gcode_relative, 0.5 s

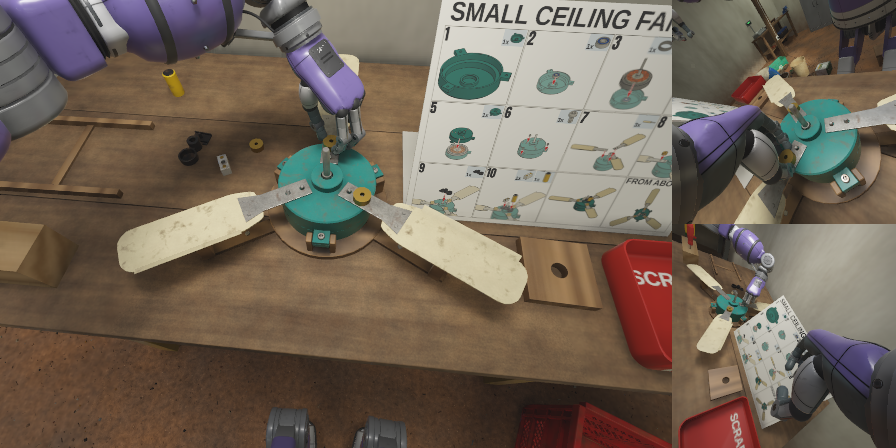R 365 -416 323, 0 -1 -100, 74 67 0, 16, tips 17 25 106, 17 69 108, 6 44 74, -10 40 66. L 512 49 95, -1 -1 -100, 54 84 -1, 18, tips 14 -31 124, 24 -64 125, 6 -64 125, -10 -43 56. Base. Head 6 61. Camera 160 6 470, 48 5 -88, 10 -100 0

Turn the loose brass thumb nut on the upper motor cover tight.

T1 G91 G1 X0.0 Y0.0 Z0.0 A0.0 B0.0 C0.0 S16.1
T2 G91 G1 X-0.3 Y0.1 Z0.4 A0.3 B-0.1 C33.9 S26.5
T2 M100 (thumb) -0.7 10.6 2.2
T2 M100 (index) 0.3 -8.4 1.1
T2 M100 (middle) 0.0 -8.3 1.4
T2 M100 (ring) 0.0 1.2 1.2
